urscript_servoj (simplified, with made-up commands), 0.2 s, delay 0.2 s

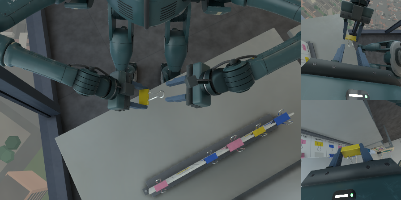R joints 109 43 -111 120 -61 34 152, 376 -1 186, -1 71 -71, -100 0 1, 50. L joints 120 57 -107 121 -47 51 -39, 376 80 268, 0 -71 -71, -100 0 -1, 37. Torso joints 332. Base. Camera 587 25 1003, -24 0 -97, -4 100 1
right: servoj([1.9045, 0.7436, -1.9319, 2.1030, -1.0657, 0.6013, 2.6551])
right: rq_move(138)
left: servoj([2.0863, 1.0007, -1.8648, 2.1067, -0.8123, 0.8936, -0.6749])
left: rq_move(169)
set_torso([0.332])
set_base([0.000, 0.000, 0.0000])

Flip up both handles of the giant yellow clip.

right: servoj([1.9057, 0.7429, -1.9320, 2.1029, -1.0660, 0.6019, 2.6553])
right: rq_move(161)
left: servoj([2.0751, 0.9240, -1.9101, 2.1187, -0.8478, 0.7942, -0.6393])
set_base([0.000, 0.000, -0.0001])
